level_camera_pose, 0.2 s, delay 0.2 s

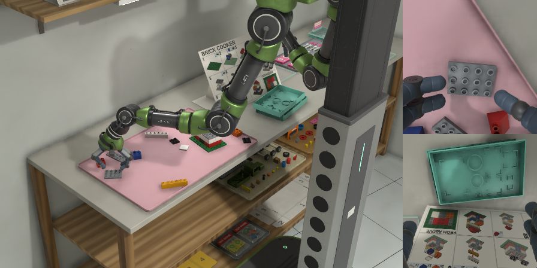R 351 1036 2296, 0 100 0, -61 0 -79, 126, tips 0 -75 146, 12 74 147, -12 74 147. L -312 1218 1710, -1 100 0, -100 -1 -8, 52, tips 0 35 132, 12 -34 133, -12 -34 133. Base. Camera 2034, 1 53 85, 100 -1 0
R588759824500600500439500421126t500500500i500500500m500500500 L422805678499600500400499492052t500500500i500500500m500500500 B500500500

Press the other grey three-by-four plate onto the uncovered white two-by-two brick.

L422807677499600500400499492052
